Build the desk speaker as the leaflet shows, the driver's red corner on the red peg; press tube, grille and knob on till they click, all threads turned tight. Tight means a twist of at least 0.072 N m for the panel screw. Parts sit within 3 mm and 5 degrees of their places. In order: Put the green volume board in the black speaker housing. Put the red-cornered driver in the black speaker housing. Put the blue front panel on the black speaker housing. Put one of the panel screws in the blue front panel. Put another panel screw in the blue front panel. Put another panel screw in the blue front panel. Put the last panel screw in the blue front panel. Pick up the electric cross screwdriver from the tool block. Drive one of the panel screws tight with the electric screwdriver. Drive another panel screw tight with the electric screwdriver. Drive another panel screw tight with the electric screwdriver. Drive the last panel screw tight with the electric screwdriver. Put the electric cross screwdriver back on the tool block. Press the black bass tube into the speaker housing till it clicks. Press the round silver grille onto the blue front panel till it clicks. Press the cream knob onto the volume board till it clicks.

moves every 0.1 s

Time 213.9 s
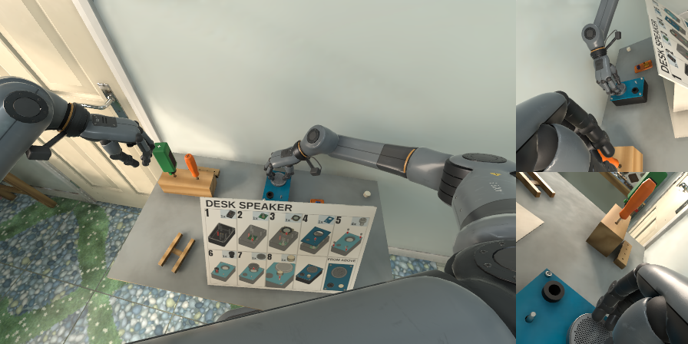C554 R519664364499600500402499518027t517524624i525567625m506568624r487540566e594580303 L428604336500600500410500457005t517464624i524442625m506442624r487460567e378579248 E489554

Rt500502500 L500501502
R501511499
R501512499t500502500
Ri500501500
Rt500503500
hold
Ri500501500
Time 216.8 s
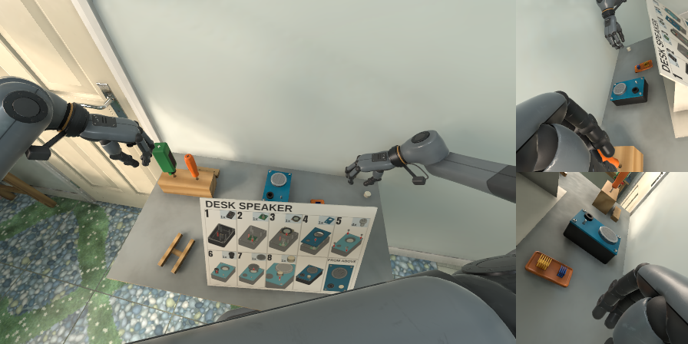C554 R589659354500600500405500532031t517523623i526571625m506571625r487540566e618566276 L428604336500600500410500457005t517464624i524442625m506442624r487460567e378579247 E489554

R542515495
R531523496500502500500
R517526497
R507524499
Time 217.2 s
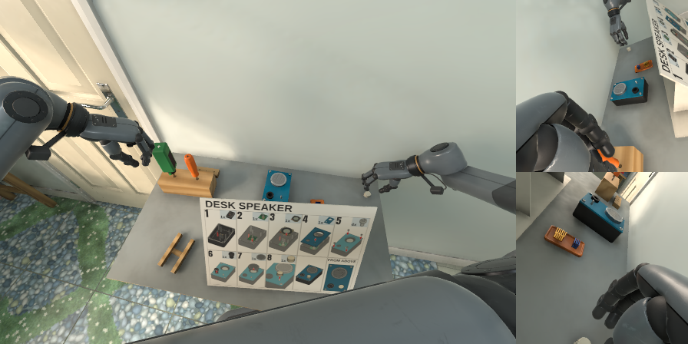C554 R603668351499600500406499535031t517523623i526571625m506571625r487540566e616573275 L428604336500600500410500457005t517464624i524442625m506442624r487460567e378579247 E489554

R501516500
R499508500
R500502500500500499500
hold
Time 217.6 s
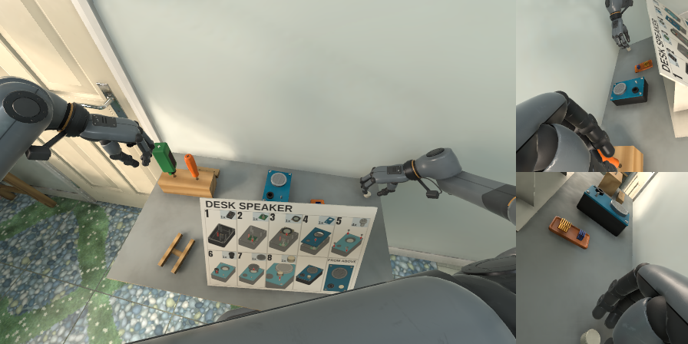C554 R604672352500600500406500535031t517523623i526571625m506571625r487540566e614576276 L428604336500600500410500457005t517464624i524442625m506442624r487460567e378579247 E489554

hold
R498506503
R496512505
R496514504
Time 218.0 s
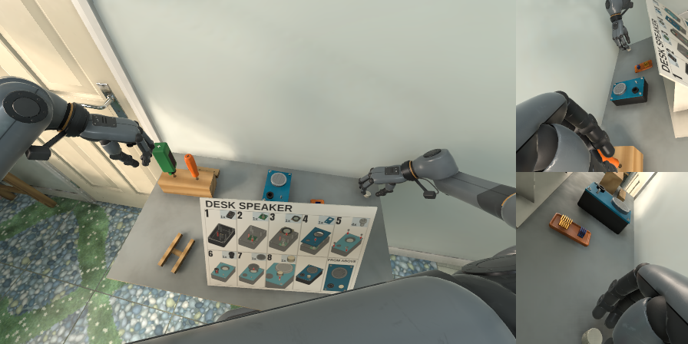C554 R603675353500600500406500534031t517523623i526571625m506571625r487540566e613578278 L428604336500600500410500457005t517464624i524442625m506442624r487460567e378579247 E489554

R499513501
hold
R500502500
hold
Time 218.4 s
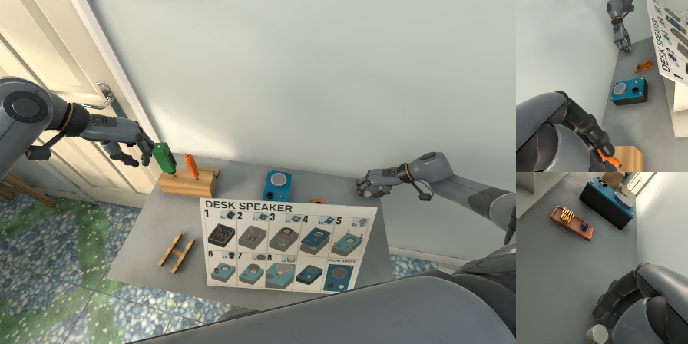C554 R603678353500600500406500535031t517523623i526571625m506571625r487540566e611581279 L428604336500600500410500457005t517464624i524442625m506442624r487460567e378579247 E489554

hold
Rt500502500i500495499m500497500
Rt500504500i499493499m500495500
Rt500504500m500495500
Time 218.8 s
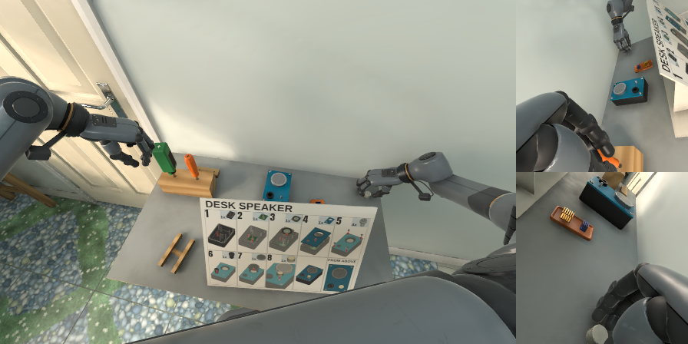C554 R603678353500600500406500535024t517526623i525565624m506567625r487540566e611581279 L428604336500600500410500457005t517464624i524442625m506442624r487460567e378579247 E489554

Rt500504500i500496500m500495500
Rt500503500i500497500m500495500
Rt500503500i500496500m500495500
Rt500504500i500496500m500495500
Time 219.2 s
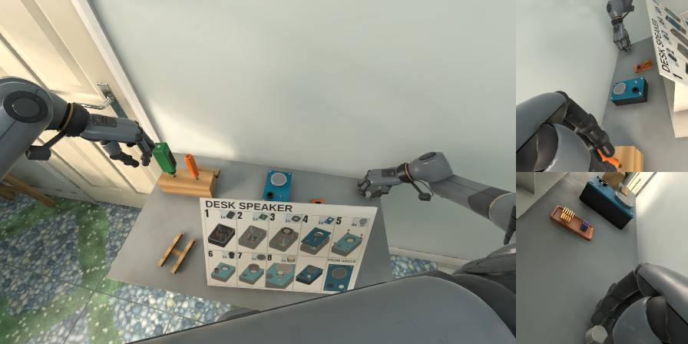C554 R603678353500600500406500535015t517529624i525561624m506561625r487540566e611581279 L428604336500600500410500457005t517464624i524442625m506442624r487460567e378579247 E489554

Rt500502500i500496500m500495500
Rt500502499i500499500m500499499
Rt501509498i500498499m500497498r500500499
Rt501515496i500495498m500494497r500500497
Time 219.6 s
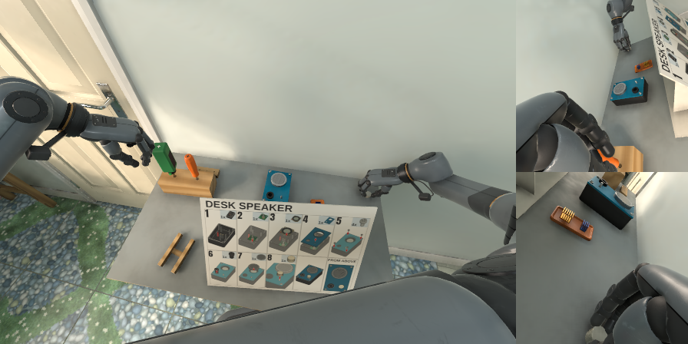C554 R603678353500600500406500535013t517531623i525560624m506560625r487540566e611581279 L428604336500600500410500457005t517464624i524442625m506442624r487460567e378579247 E489554

Rt501516496i500494498m500493497
Ri499492498m500492497r500500497
Rm500491497r500500497
Rr500500497
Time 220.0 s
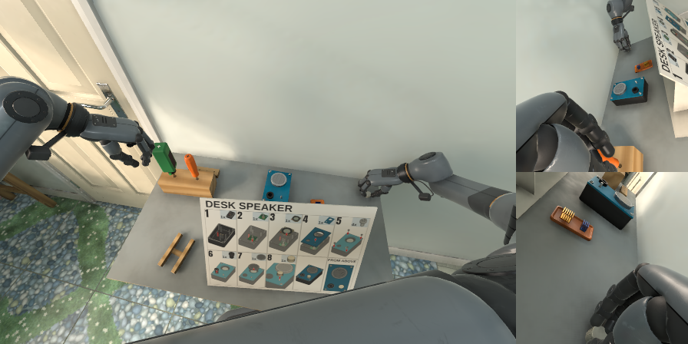C554 R603678353500600500406500535012t517532624i525560625m506560625r487540561e611581279 L428604336500600500410500457005t517464624i524442625m506442624r487460567e378579247 E489554

Rr500500497
hold
R500498500t502515495m500492496r500501497
R500486500
